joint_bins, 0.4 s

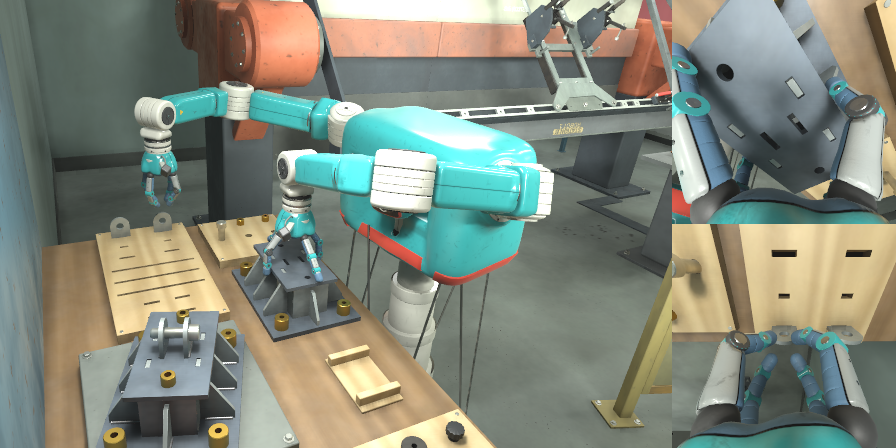R joints 76 72 -64 87 -86 92 -95, 510 -398 91, 0 0 -100, 58 -81 0, 26, tips 0 -20 123, 20 0 123, 0 20 123, -20 0 123. L joints 105 23 -87 100 -80 77 93, 368 -20 59, 4 3 -100, 100 -3 4, 108, tips 0 62 123, 99 0 106, 0 -59 123, -102 0 103. Torso joints 401. Base. Camera 903 790 616, -56 -71 -43, -80 59 7

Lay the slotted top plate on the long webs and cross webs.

128 128 128 128 128 128 128 54 128 128 128 128 128 128 128 128 128 128 128 128 128 128 128 128 128 128 128 255 128 135 128 127 128 130 128 116 128 131 128 131 128 128 128 128
